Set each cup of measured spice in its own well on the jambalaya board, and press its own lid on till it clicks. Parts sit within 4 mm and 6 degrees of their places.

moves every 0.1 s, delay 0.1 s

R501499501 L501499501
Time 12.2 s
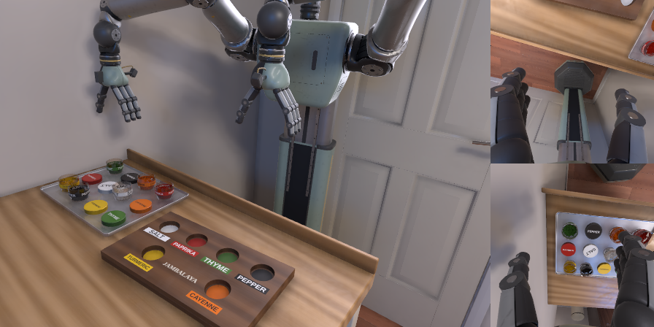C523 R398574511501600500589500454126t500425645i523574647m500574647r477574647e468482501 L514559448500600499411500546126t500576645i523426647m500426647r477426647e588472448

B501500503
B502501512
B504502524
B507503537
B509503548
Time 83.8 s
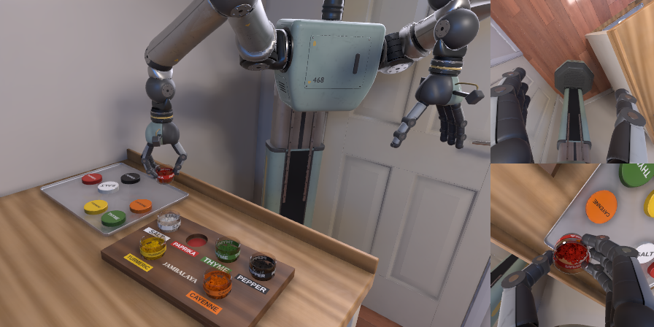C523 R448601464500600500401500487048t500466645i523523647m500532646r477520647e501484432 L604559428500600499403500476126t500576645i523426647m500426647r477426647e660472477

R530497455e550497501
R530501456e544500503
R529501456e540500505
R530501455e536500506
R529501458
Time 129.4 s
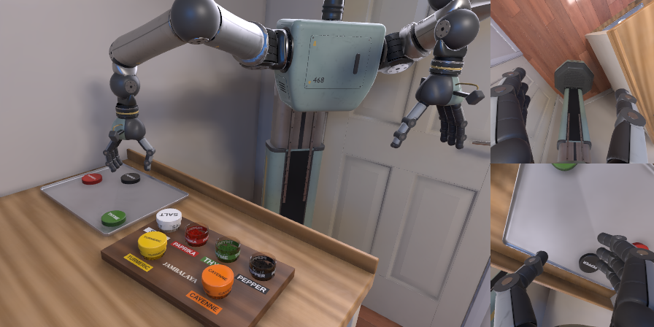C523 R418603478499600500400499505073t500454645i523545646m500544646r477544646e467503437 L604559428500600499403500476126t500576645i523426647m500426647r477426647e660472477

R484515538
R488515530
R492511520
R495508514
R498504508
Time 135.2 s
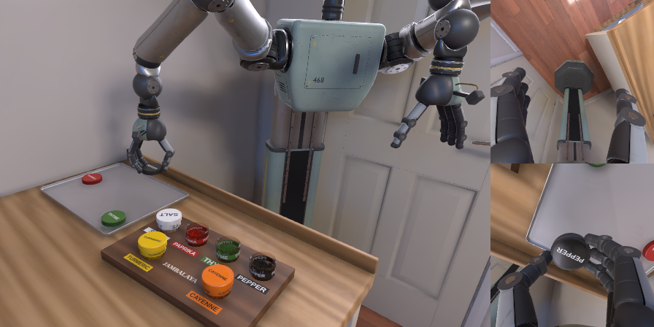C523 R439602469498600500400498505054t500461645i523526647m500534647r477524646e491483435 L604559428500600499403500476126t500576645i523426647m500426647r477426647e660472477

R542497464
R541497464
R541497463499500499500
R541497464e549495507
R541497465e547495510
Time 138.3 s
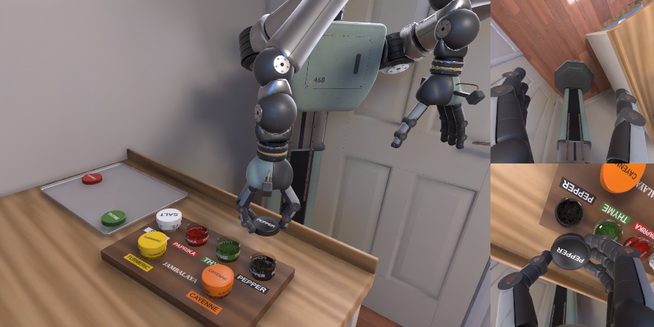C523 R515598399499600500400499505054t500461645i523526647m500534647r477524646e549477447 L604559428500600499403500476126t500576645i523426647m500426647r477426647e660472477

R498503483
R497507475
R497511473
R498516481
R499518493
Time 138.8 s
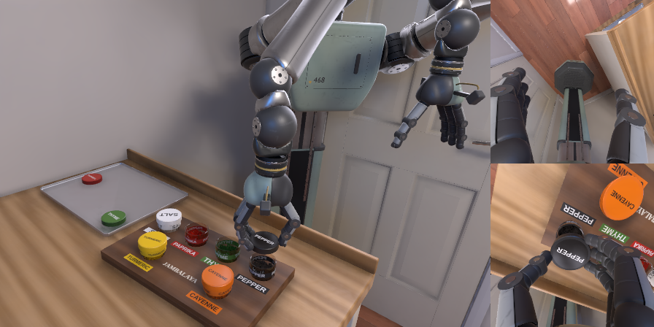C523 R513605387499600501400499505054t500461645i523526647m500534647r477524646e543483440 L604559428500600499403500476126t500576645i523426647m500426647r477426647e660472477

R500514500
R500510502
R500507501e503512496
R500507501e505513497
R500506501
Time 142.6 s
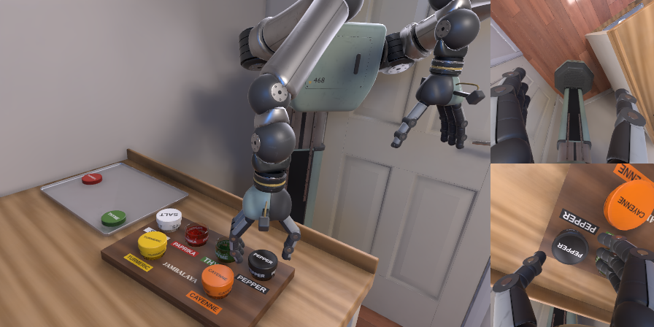C523 R513606387499600500400499505075t500451645i523545646m500544646r477544646e545487440 L604559428500600499403500476126t500576645i523426647m500426647r477426647e660472477

R480482511500514500500
R466488518500518499500e482486498
R457495523500518499500e477490495
R452499525500518500500e475494493
R452501525500518500500e474496492
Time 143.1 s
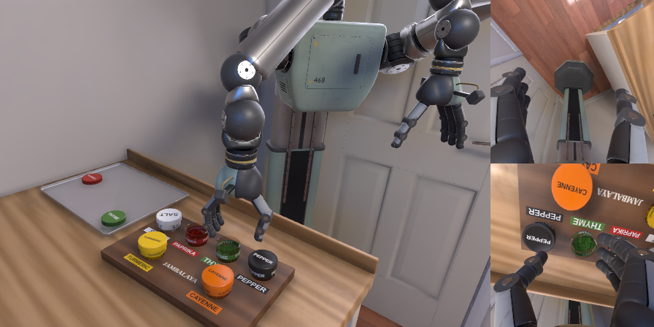C523 R495601397499600500406499535073t500453645i523545646m500544646r477544646e537480439 L604559428500600499403500476126t500576645i523426647m500426647r477426647e660472477

R453501525500517500500e472497492
R453501526501517500500
R453500525500518501500
R453500525500518501500
R454501526500518500500
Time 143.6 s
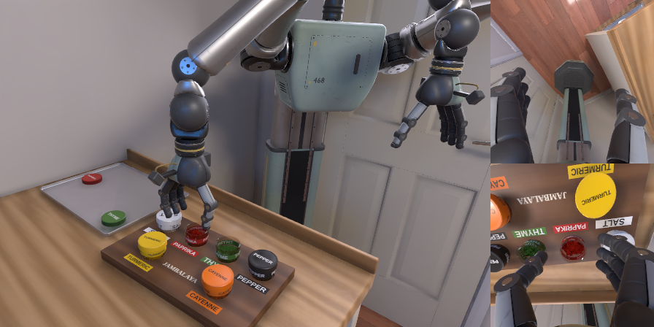C523 R469602410499600500423499564073t500453645i523545646m500544646r477544646e520479436 L604559428500600499403500476126t500576645i523426647m500426647r477426647e660472477

R453501526500518500500e461500496
R453501525500517500500e461500498
R453501525500517500500e461502499
R454501525500518501500e461504501
R454502526500518501500
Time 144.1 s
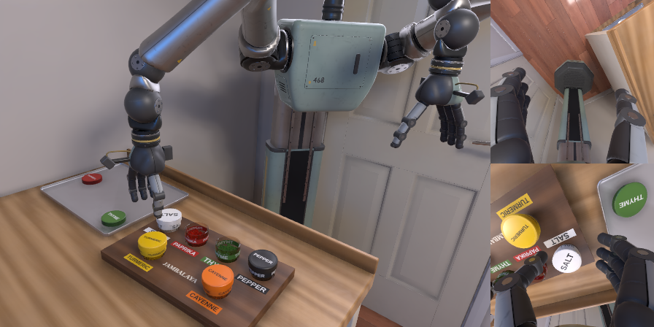C523 R443603423500600501449499586073t500453645i523545646m500544646r477544646e498479435 L604559428500600499403500476126t500576645i523426647m500426647r477426647e660472477

R456507525500517500500
R458512523500517500500
R465515520500518500500
R473515516500518501500
R481512511500518501500
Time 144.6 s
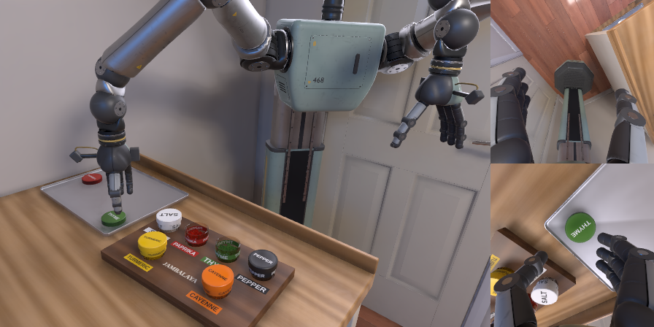C523 R421610435500600501483499599073t500453645i523545646m500544646r477544646e478485438 L604559428500600499403500476126t500576645i523426647m500426647r477426647e660472477

R489507507500516500500
R496503504500510500500
R499500502
hold
hold
hold
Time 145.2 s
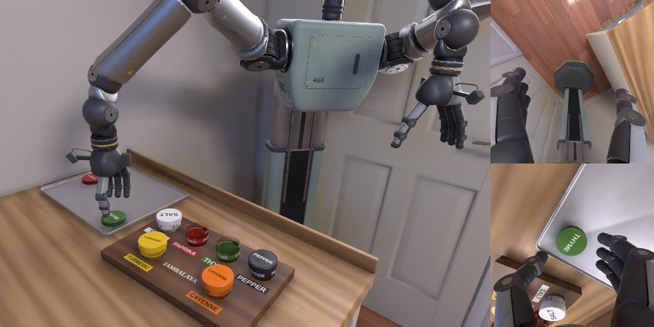C523 R419612436500600501495499600073t500453645i523545646m500544646r477544646e474486439 L604559428500600499403500476126t500576645i523426647m500426647r477426647e660472477

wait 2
R502498502
hold
R501499501
hold
R500500501
R501506501e496503500
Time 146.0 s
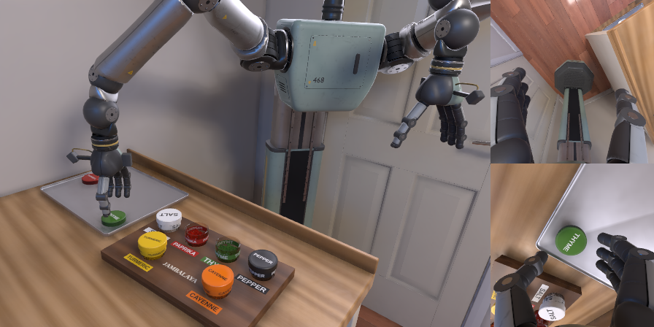C523 R419612436500600501495499600073t500453645i523545646m500544646r477544646e474487439 L604559428500600499403500476126t500576645i523426647m500426647r477426647e660472477

R501512501
R500516501
R500518501
R500514501
R501509501
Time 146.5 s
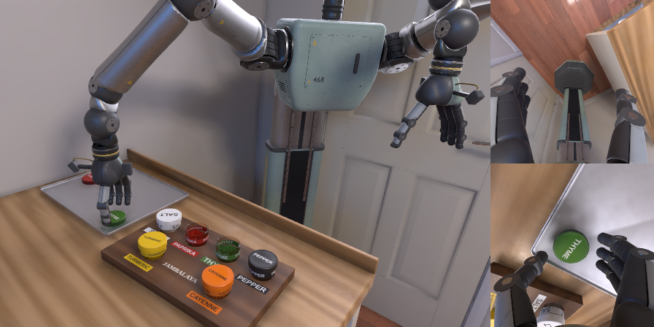C523 R419620436500600501495499600073t500453645i523545646m500544646r477544646e471492438 L604559428500600499403500476126t500576645i523426647m500426647r477426647e660472477

R502505501
R501504502
hold
R500500501
hold
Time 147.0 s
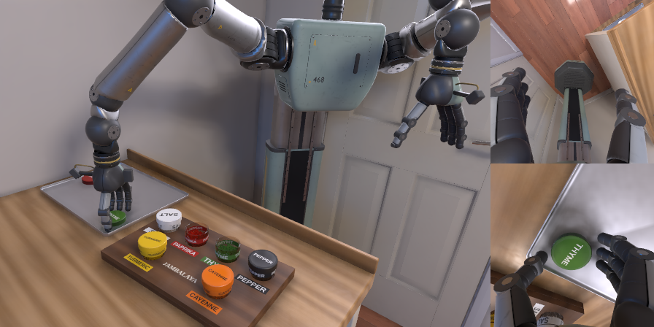C523 R419622436500600501495499600073t500453645i523545646m500544646r477545646e470494438 L604559428500600499403500476126t500576645i523426647m500426647r477426647e660472477

hold
Rt500504500i500496500m500496500r500496500
Rt500505500i500495500m500495500r500494500
hold
Rt500505500i500495500m500495500r500495500
Rt500505500i500495500m500495500r500495500
Rt500505500i500495500m500495500r500495500
Rt500505500i500495500m500495500r500495500
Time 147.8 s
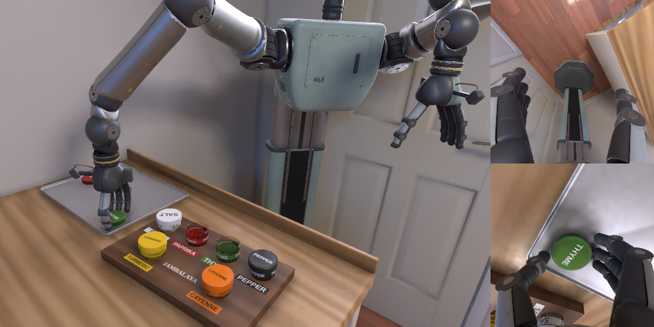C523 R419622436500600501495499600060t500459645i523537646m500536646r477536646e470494438 L604559428500600499403500476126t500576645i523426647m500426647r477426647e660472477

Rt500505500i500495500m500495500r500495500
Rt500505500i500495500m500495500r500495500
Rt500500501i500495500m500500501
Ri500495500m500501500r500495500
Ri500495500
Ri500495500r500496500
Ri500495500r500496500
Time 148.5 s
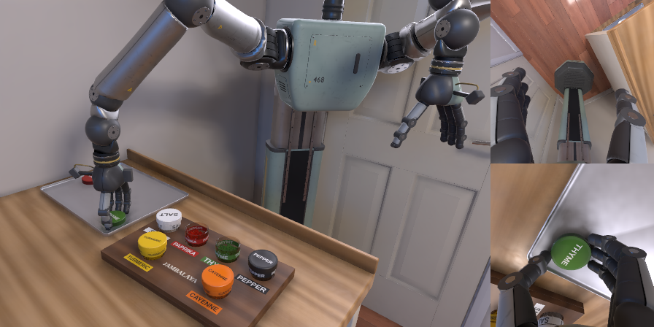C523 R419622436500600501495499600059t500460645i523528646m500536646r477529646e470493438 L604559428500600499403500476126t500576645i523426647m500426647r477426647e660472477

Ri500496500r500496500
R501501501i500499500r500496500
Ri500501500r500496500
R501501501t500504499i500499500m500498500r500499500
Rt500509499i500496500m500496500r500498500
Rt500514498i500493499m500493500r500495499
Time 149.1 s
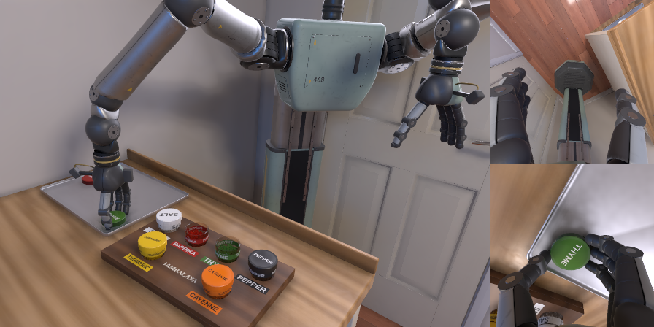C523 R419622436500600501495499600057t500460645i523528646m500535646r477526646e470493438 L604559428500600499403500476126t500576645i523426647m500426647r477426647e660472477

R501496501500504500500t500514498r500494499
R501487501500510500500t500514498i500491498m500493499r500492498
R502474501500514500500m500492499
R505462499500516500500
R515460493500516500500e517467509
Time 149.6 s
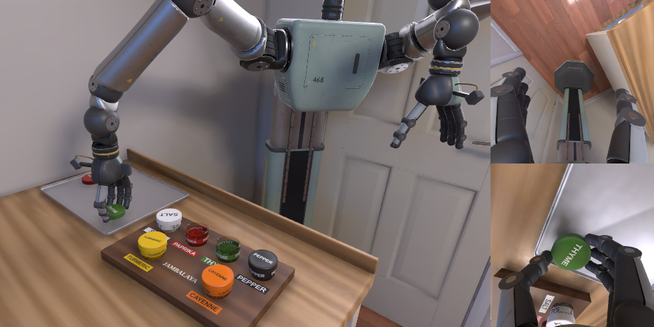C523 R420613435500600501514499599055t500462645i523526647m500534647r477526646e473485440 L604559428500600499403500476126t500576645i523426647m500426647r477426647e660472477

R529466485500516500500e525468507
R539476479500516500500
R545487474500515500500
R547495473500515500500
R548497472500516500500
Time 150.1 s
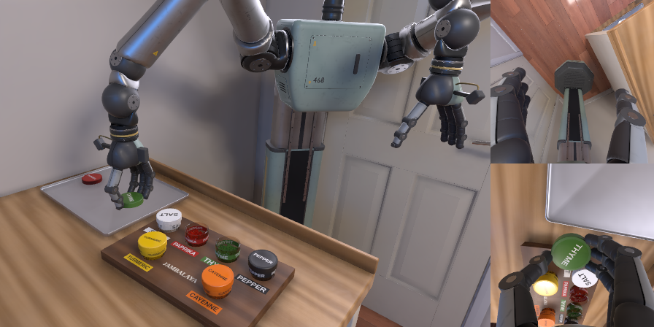C523 R440602423500600501542499591055t500462645i523526647m500534647r477526646e488472442 L604559428500600499403500476126t500576645i523426647m500426647r477426647e660472477

R548496473500516500500
R547495473500515500500
R548495473500516499500e538503493
R547496473500516499500e547511489
R548496473500516500500e549514490
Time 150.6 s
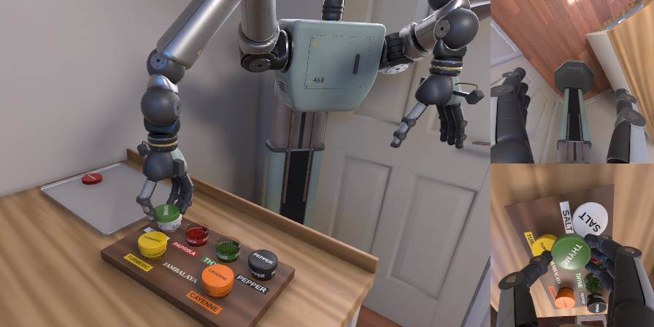C523 R465600408501600501567499574055t500462645i523526647m500534647r477526646e508472439 L604559428500600499403500476126t500576645i523426647m500426647r477426647e660472477

R549496472499516500500e547515494
R547496473499516499500e543517496
R546496474500516499500e539519497
R542496477500516499500e534517499
R536497481499515499500e525514500
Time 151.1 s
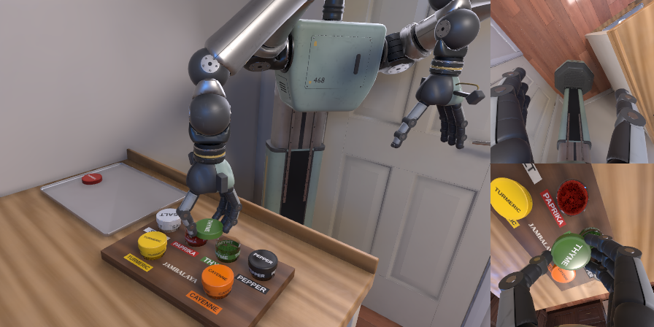C523 R492599392501600501587499549055t500462645i523526647m500534647r477526646e531480437 L604559428500600499403500476126t500576645i523426647m500426647r477426647e660472477

R527497485499516500500e515509500
R519498489500516500500e510507500
R512498494500512499500e505506499
R505499498500506499500
hold
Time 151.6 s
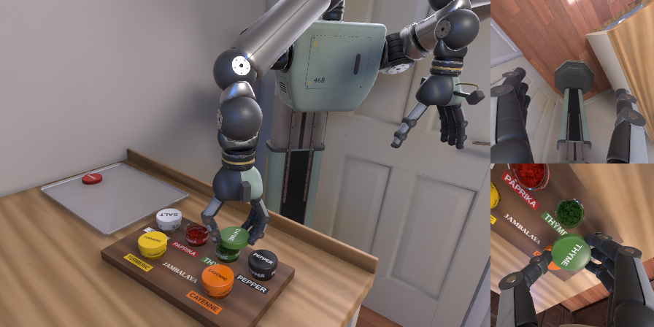C523 R500598387501600501595499530055t500462645i523526647m500534647r477526646e537483438 L604559428500600499403500476126t500576645i523426647m500426647r477426647e660472477

hold
hold
hold
R498500510
R495502520
R492506527
